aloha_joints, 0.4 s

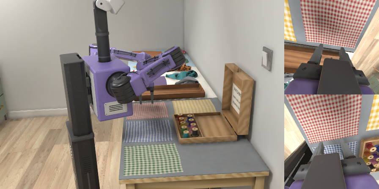R joints 111 -8 74 100 -49 -82 55, 303 135 96, 1 0 -100, 94 -33 1, 56. L joints 147 85 28 134 -59 -100 -32, 365 314 96, 0 0 -100, -94 33 0, 56. Torso joints 668. Base. Camera -271 -1487 762, 30 89 -34, 94 -34 -5
[2.559, 1.477, 0.495, 2.331, -1.034, -1.754, -0.556, 0.60, 1.931, -0.132, 1.293, 1.753, -0.853, -1.428, 0.951, 0.59, 0.668, 0.000, 0.000, 0.000]

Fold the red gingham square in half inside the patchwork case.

[2.434, 1.432, 0.441, 2.316, -1.220, -1.553, -0.613, 0.60, 1.842, -0.163, 1.207, 1.735, -0.978, -1.344, 0.945, 0.59, 0.669, 0.000, 0.000, 0.000]
